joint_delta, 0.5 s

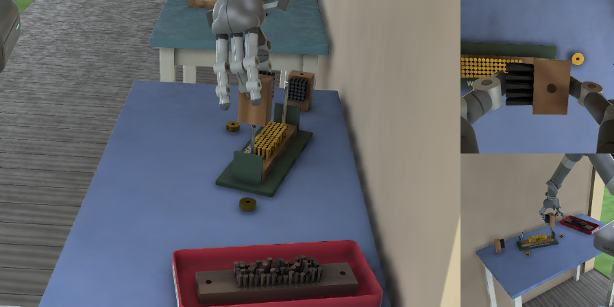R joints -31 31 -31 114 3 27 108, 624 -5 215, 28 -17 -94, -46 -89 2, 59, tips 0 -43 176, 30 95 176, 0 39 178, -30 100 175. Torso joints 851. Camera 414 -1291 729, 11 88 -46, 99 -11 4

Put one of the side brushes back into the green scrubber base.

R507514510504514479502485t500521495i500500500m500469491r500500500
